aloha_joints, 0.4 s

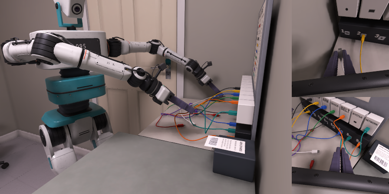R joints 94 -4 -117 68 63 -16 -132, 599 225 928, 47 67 -57, 82 -57 0, 4. L joints 81 89 -104 82 50 -36 64, 477 730 865, 52 48 -71, 67 -74 0, 16. Torso joints 352. Base. Camera 1013 -391 1193, -71 64 -27, 68 73 -4
[1.407, 1.558, -1.821, 1.436, 0.864, -0.621, 1.116, 0.12, 1.638, -0.074, -2.033, 1.187, 1.095, -0.287, -2.296, 0.03, 0.352, 0.000, 0.000, 0.000]

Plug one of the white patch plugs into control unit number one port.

[1.387, 1.509, -1.827, 1.260, 1.206, -0.438, 0.661, 0.00, 1.638, -0.075, -2.034, 1.186, 1.096, -0.286, -2.297, 0.00, 0.352, 0.000, 0.000, 0.000]
